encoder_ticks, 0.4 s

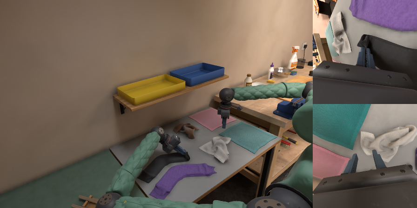R joints 103 62 -99 120 97 -89 18, 659 -301 133, 0 0 -100, -64 77 0, 44. L joints 74 39 -79 101 120 -74 21, 704 14 42, -40 -59 -70, 39 58 -72, 3. Torso joints 517. Camera -49 678 856, 75 -50 -43, -57 -82 -6
3222,2753,927,3414,3146,1033,2250,44,2893,2490,1151,3192,3412,1207,2287,3,517

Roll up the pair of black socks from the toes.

3222,2753,927,3414,3146,1033,2250,44,2856,2496,1174,3169,3459,1208,2239,3,517
